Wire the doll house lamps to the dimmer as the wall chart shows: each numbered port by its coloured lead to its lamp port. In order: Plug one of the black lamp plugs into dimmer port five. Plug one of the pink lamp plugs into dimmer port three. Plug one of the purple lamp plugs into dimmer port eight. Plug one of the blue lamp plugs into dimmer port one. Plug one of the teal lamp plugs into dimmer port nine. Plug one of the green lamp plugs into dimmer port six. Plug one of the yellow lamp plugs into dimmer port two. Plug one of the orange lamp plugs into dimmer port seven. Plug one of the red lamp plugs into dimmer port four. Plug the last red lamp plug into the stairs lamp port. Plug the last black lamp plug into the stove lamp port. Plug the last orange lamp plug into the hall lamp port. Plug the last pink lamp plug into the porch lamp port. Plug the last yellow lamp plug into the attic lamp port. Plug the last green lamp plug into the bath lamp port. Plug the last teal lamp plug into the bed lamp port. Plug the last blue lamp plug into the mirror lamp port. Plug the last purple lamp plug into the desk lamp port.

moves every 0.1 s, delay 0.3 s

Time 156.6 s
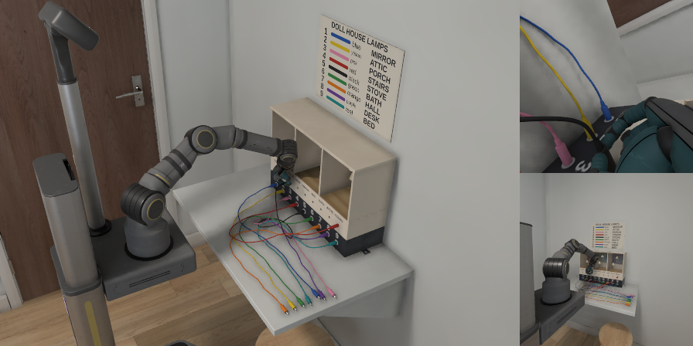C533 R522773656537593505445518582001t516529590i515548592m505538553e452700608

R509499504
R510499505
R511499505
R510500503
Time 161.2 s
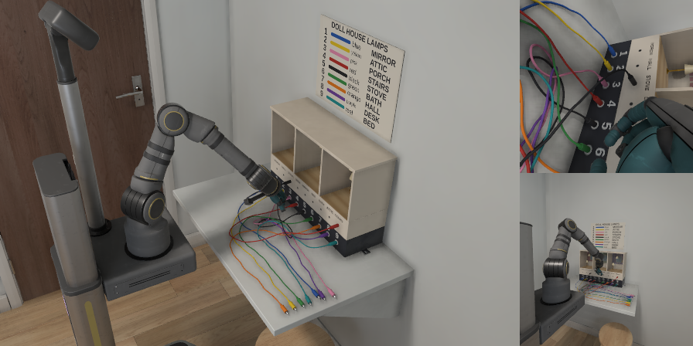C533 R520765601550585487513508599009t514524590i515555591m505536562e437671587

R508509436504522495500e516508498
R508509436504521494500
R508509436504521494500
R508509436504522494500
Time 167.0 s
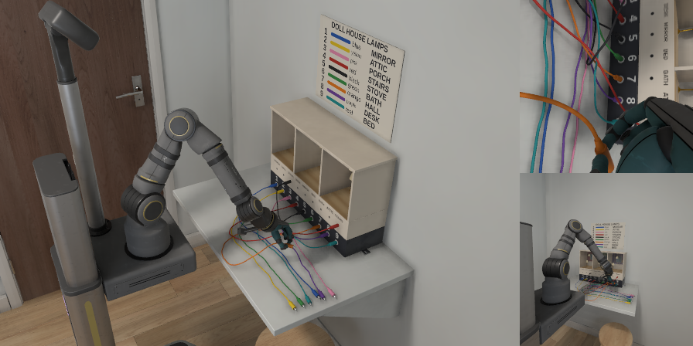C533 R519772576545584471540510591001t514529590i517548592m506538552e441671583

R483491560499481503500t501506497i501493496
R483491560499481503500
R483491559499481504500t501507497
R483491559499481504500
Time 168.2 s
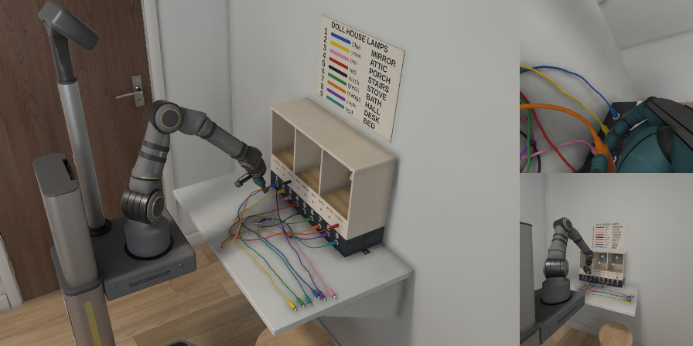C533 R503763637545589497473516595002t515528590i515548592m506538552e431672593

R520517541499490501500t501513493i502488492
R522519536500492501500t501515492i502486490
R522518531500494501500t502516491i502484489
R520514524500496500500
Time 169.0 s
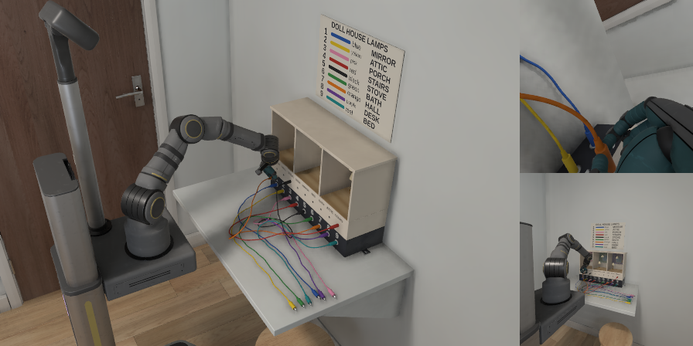C533 R513772665541591504453518587001t515529590i516548592m506538552e444693610

Rt501510495i502490494
Rt500507497i501493496
hold
hold
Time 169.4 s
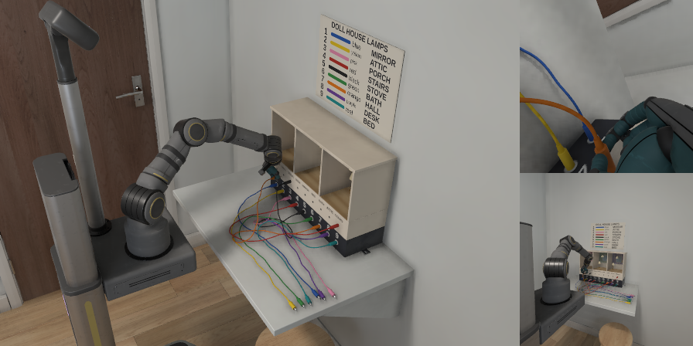C533 R514773665542591504453518587001t516529590i516548592m506538552e445694610

hold
R502499500501495500500
R503499501501491500500
R505499502500491500500
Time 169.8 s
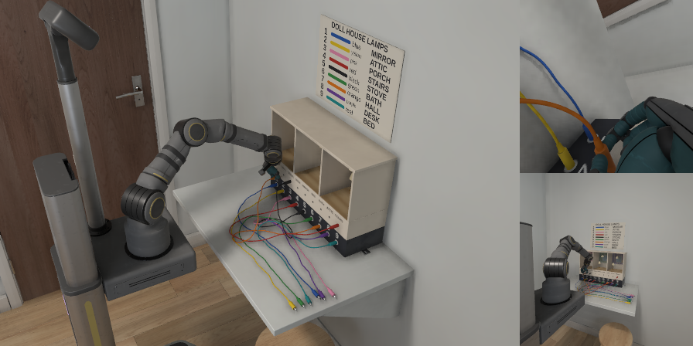C533 R514773665542591504453518587002t515528590i515548592m506538552e445694610

R506499502500493500500
R507499502
R507499503
hold
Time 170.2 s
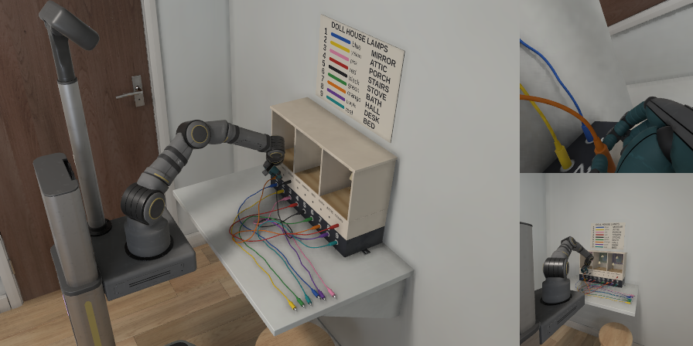C533 R515773666541591508445517582002t515528590i515548592m506538552e448696610

Ri502492495
Rt500510495i502490494
Rt500511494i502489493
Rt500513493i502488492
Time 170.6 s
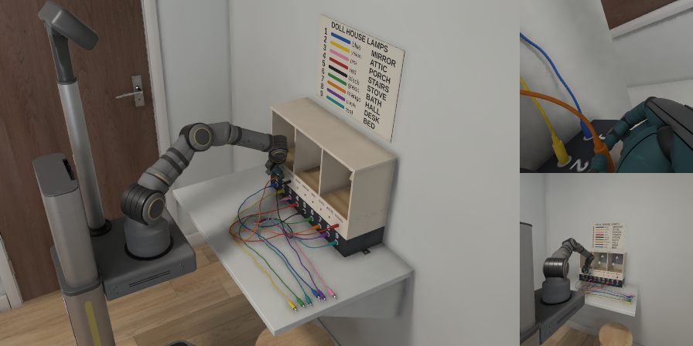C533 R517773667541591509444517581002t516528590i515548592m506538552e449698610

R502500500t501516491i503486490
R504500501500498500500i502485490
R507500502
R509499502500498499500
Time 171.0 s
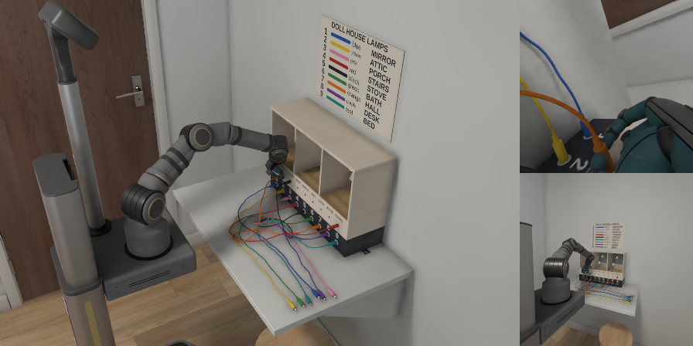C533 R517773667541591509444517581001t516528590i516547591m506538552e449698610

R511499503
R511499503
R512499502
R510500500
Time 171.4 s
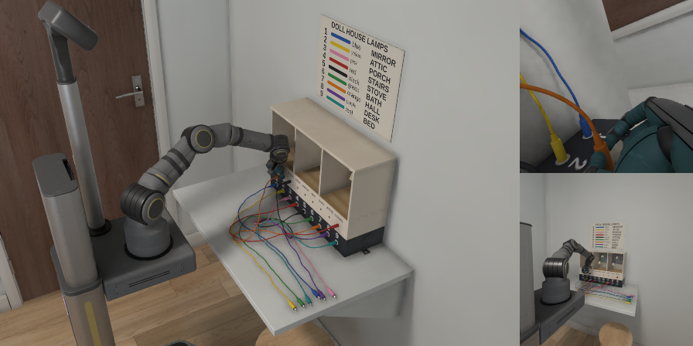C533 R518773668541591510442518579001t518529590i515548591m506538552e451701610

R508499499
R504499497
R499499496t497515492i504484489
R498500496
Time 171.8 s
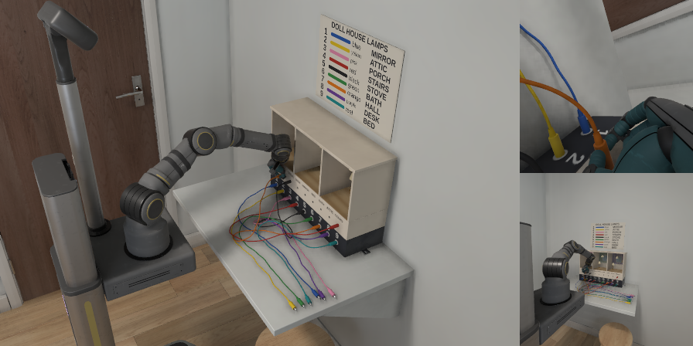C533 R519773669541591510441518579001t519530590i515548591m506538552e452702610

R498500496
hold
hold
hold
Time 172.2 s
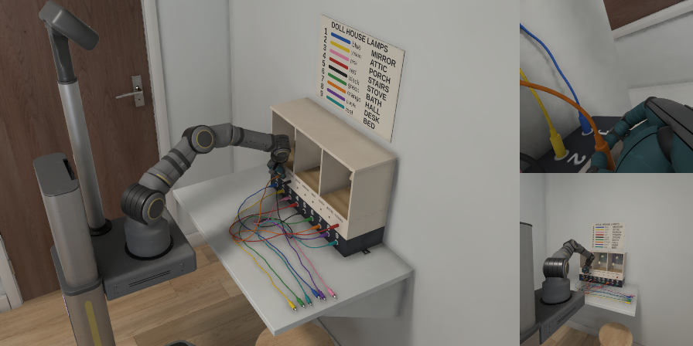C533 R519773668542590510442518580001t516530590i515548592m506538552e450700610

Rt500508496i502491495
Rt501500500i500499500
Rt500499500i500501500
Rt500498500i500502500
Rt500498499i500502499
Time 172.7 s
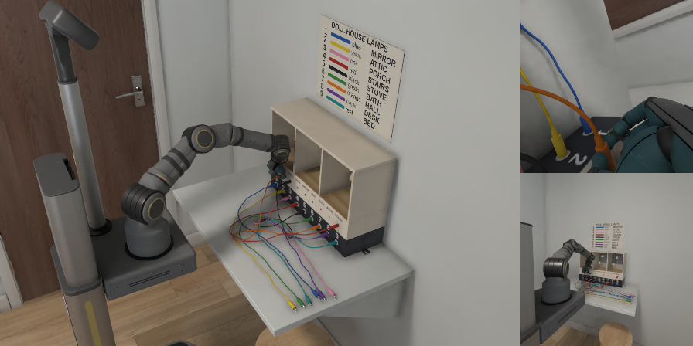C533 R518773668542590510442518580001t516529590i516548592m506538552e450700610

Rt500497500i500502499
Rt499496500i499505499m500499504
Rt499497501i499504500m500500505
Rt499499500m500500506
Rt499500500m500500505
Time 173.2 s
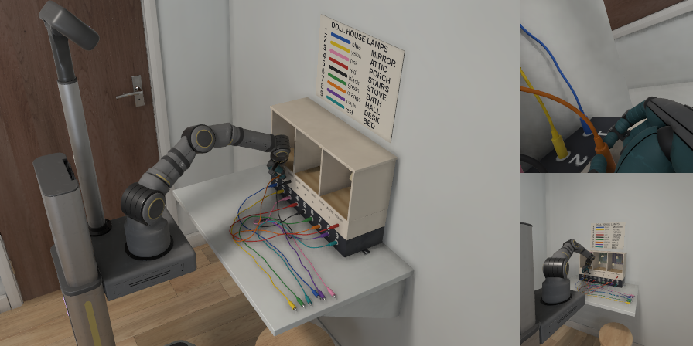C533 R518773667542590510442518580006t516526590i515551592m506538553e450700610

Rm500500505
hold
Rm500500502
hold
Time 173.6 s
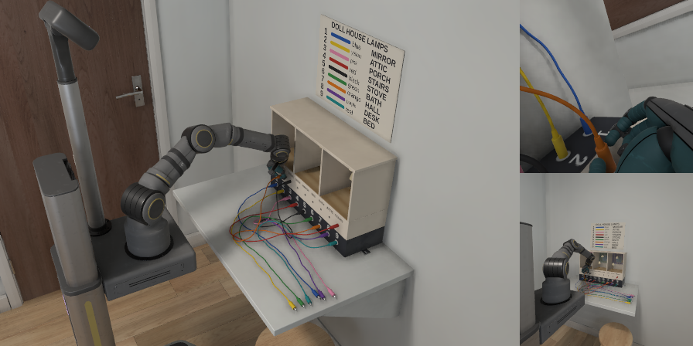C533 R518773667542590510442518580009t515524590i514555592m506537559e450700610

hold
R496488494500501500500
R492477487500504500500
R490473472500510499500
R489477458499516498500
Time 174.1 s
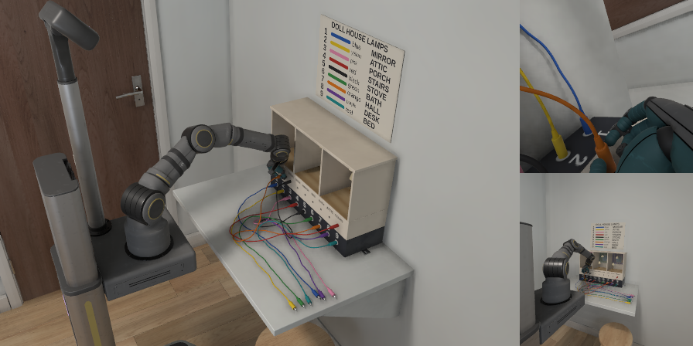C533 R518773667542590510442518580009t515524590i514555592m506537562e450699610

R491483448499520498500
R493487445499521498500
R498492444499522498500
R504496445498522497500
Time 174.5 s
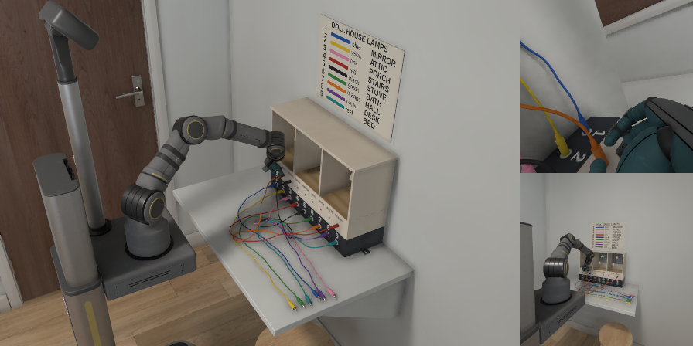C533 R515764657544590504454519587009t515524590i514555592m506537562e441685605

R510501446498523497500
R515505446498523497500
R518507447498523497500
R520509446498522497500
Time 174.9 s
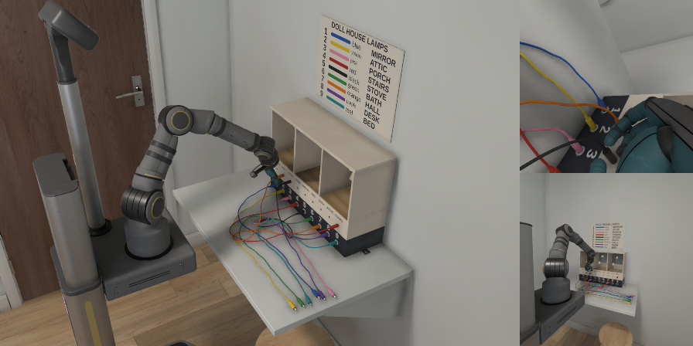C533 R515762635547588490482521596009t515524590i514555592m506537562e435676598

R521509447499522497500
R521509447499522497500
R521509447499522497500
R521509447499522497500
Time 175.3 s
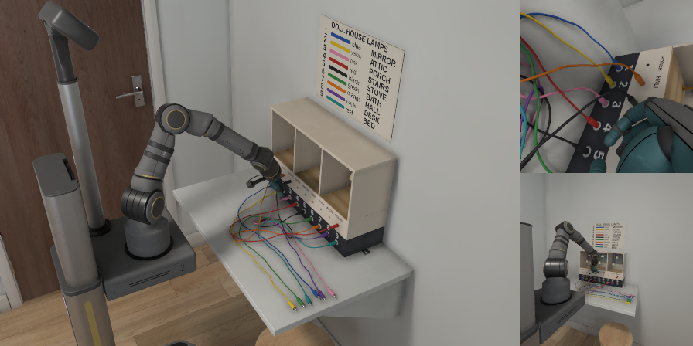C533 R520764618545586477506523597009t515524590i514555592m506537562e436674595

R521510447498523497500
R521510447498523497500
R521509447499522497500
R522509447499522497500
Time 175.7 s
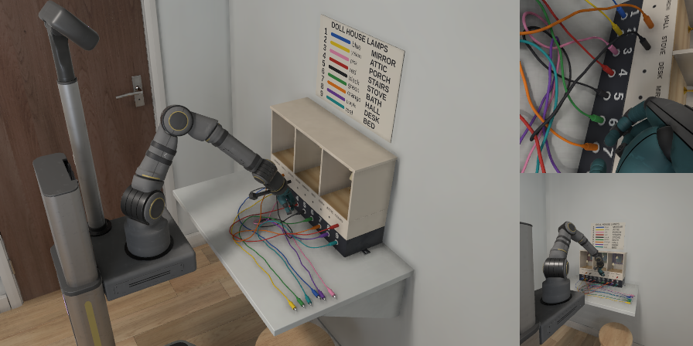C533 R528768597540584463536523590009t515524590i514555592m506537562e440676594

R522510447499522497500
R522510447499522497500
R523513447499521497500
R524515448499520497500
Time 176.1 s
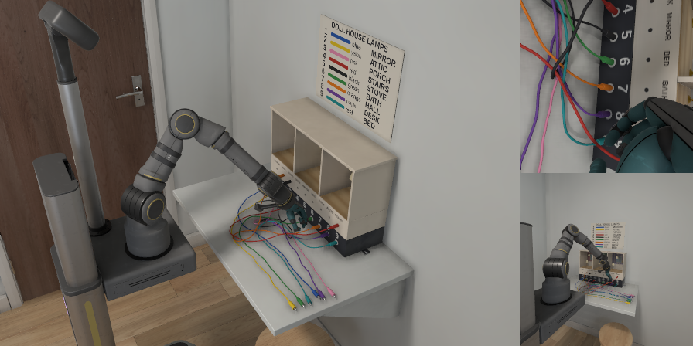C533 R535771580532583453557523579009t515524590i514555592m506537562e446680594

R524519451499518497500
R523521454499516497500
R523523457499513497500
R523524459499512498500e528533491
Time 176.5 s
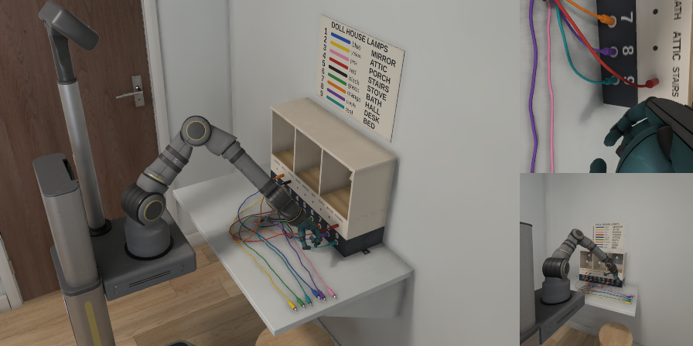C533 R543777559520581445578521559009t515524590i514555592m506537562e456687593

R521522463499510498500
R518519469499508498500
R511512481500505499500
hold
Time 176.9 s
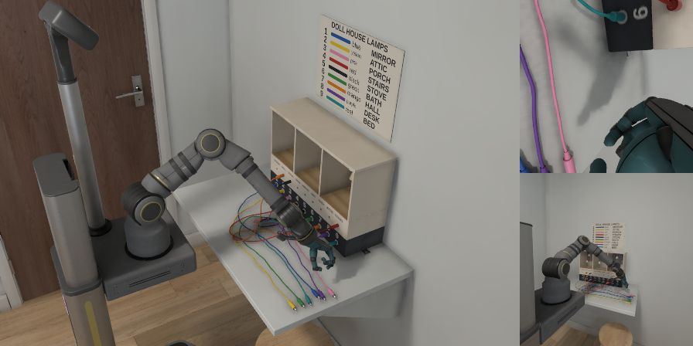C533 R550784546514580442586520547009t515524590i514555592m506537562e466698589

R502501498
hold
hold
R499510503
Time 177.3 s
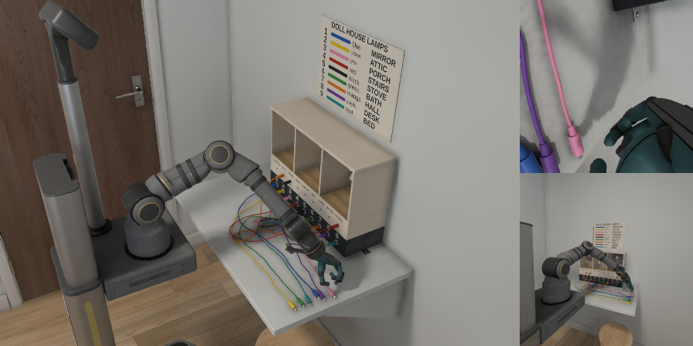C533 R553788539511580441589519542009t515524590i514555592m506537562e469703587

R499520505499501499500
R500524505
R503521505501500498500
R506513504503500495500
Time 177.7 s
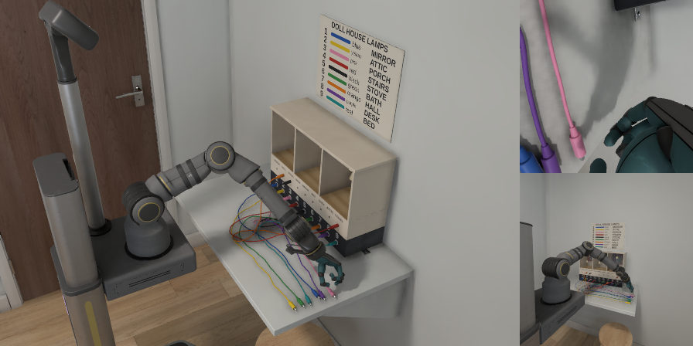C533 R553791540511580441589519542009t515524590i514555592m506537562e469704587

R507508504505500490500
R507504504506500488500
R506503503506499487500
R505503501504499491500
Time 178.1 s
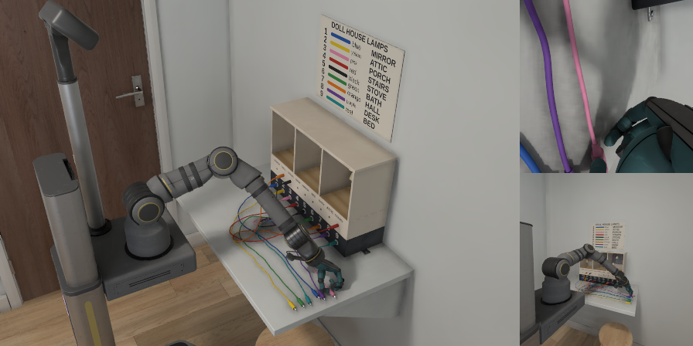C533 R555797541515580443590513542009t515524590i515555591m506537562e471708588

R503502500
hold
hold
hold
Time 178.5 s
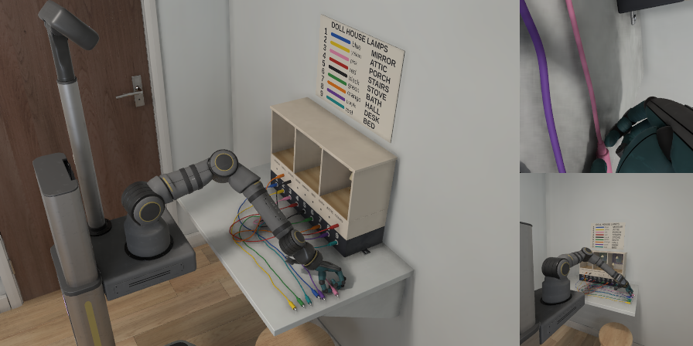C533 R557797542525581447591500543008t514524590i515554591m506537562e470714593

hold
Rt500504501i500496501
hold
hold
Rt501503500i501495500
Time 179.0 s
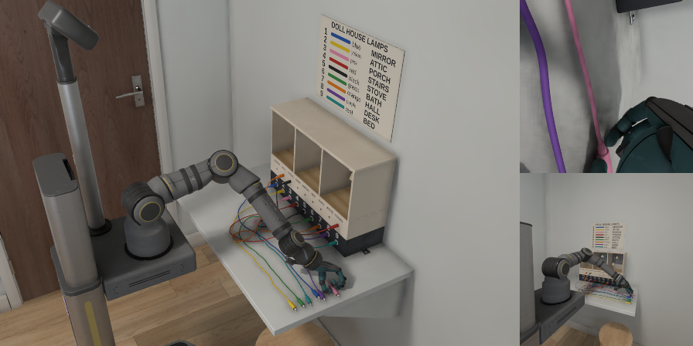C533 R557797542525581447590500543008t514525590i515554591m506537562e470714593

Ri501495500
Rt500497500i500497500
Rt501504497i501495497m500500499
Rt502511493i502489493m500500497
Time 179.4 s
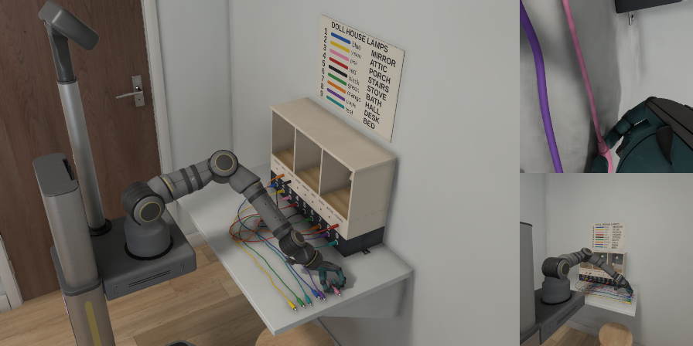C533 R557797542525581447590500543003t514528591i515550592m506537562e470714593

Rt502516491i503486491
Rt502515492m500500497
R498493502500499500500t502516491i503485491m500500497
R497481505500497501500
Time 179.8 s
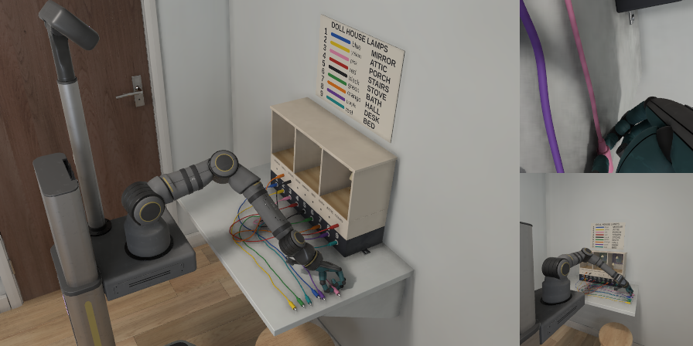C533 R557797542525581447590500543002t514528590i515549591m506537559e470714593

R493466515500492501500t502514493i503487493m500500497
R487458526500486502500t501510495i501490495
R481458537501481503500t501508496i501492496m500500498e476458509
R477462545501479504500t501510495i502491495m500500498e472460509
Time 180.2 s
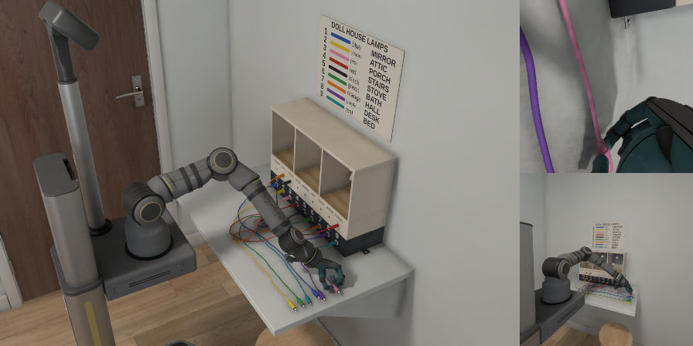C533 R556792544527581448589500546002t514528590i515548591m506537557e468709593

R474471550500478505500t502511494i503489493m500500498e470464510
R472479554499479505500t502513493i503488492m500501498e469469511
R470485556499479505500t502515492i503486491e470474511
R470489557499480504500t502516491i503485490e470477510
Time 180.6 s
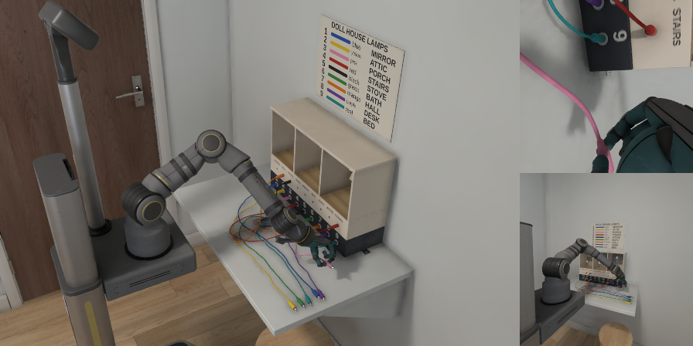C533 R549778559536582456575503566002t514528590i515548591m506537554e459695597

R469491557499479504500e471479508
R469492557499480504500i503485490e471481506
R470491557499480505500e472483504
R470491557498480504500
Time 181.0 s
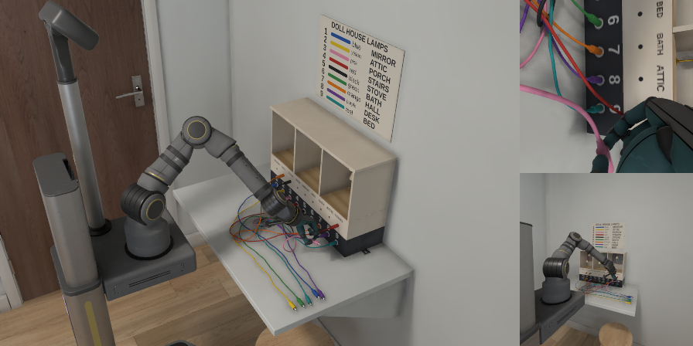C533 R539774579542583464557507582002t515528590i516548591m506538553e449687601

R470491557498480504500
R470491556499480504500
R471491556499480504500
R471491556499480504500t502512494i502488493e481494503
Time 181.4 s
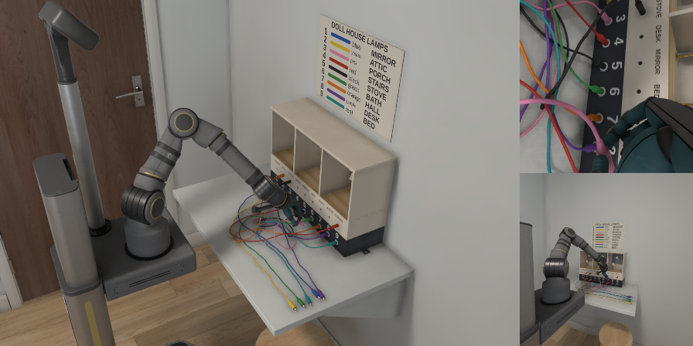C533 R527770602546585474532512594002t514528590i516548592m506538553e439681602

R471491557499480504500t501507497i501493496m500500499
R471491556498480504500
R471491557499480504500
R471491556499480504500
